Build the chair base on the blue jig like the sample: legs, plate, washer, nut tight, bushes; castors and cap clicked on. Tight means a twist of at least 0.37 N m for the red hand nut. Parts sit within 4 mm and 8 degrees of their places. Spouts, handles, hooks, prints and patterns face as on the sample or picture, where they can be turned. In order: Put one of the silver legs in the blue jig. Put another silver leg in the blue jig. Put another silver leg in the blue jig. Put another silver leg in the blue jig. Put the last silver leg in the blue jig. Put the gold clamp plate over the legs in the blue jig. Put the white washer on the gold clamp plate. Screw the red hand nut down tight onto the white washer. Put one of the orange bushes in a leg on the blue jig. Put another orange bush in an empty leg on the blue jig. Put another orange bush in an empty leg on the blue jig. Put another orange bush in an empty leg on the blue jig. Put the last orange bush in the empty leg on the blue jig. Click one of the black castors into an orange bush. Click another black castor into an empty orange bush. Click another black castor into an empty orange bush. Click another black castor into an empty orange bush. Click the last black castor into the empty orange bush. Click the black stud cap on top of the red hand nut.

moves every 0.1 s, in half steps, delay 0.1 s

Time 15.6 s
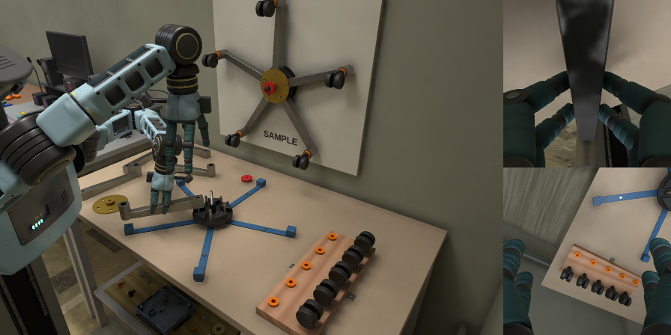C528 R465580419500600500515500599112t519434631i519566631m481566631r481434631e408561382 L422659485475597495526501403019t519517630i519482631m481483631r481517631e391603550

L499508499500500500500
L499520499
L499530499
L499530499
L499526499
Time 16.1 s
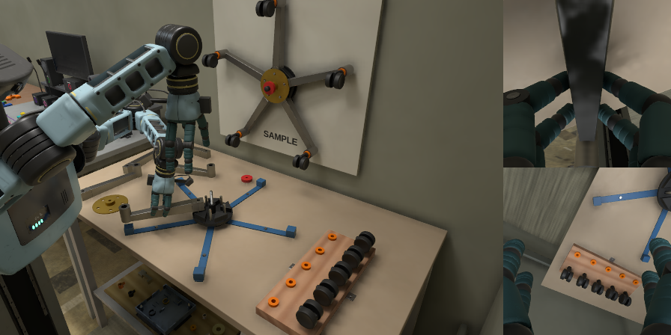C528 R465580419500600500515500599112t519434631i519566631m481566631r481434631e408561382 L422663485475597495526501403019t519517630i519482631m481483631r481517631e392604550

L499518499
L499510499t500471484
L499504499
hold
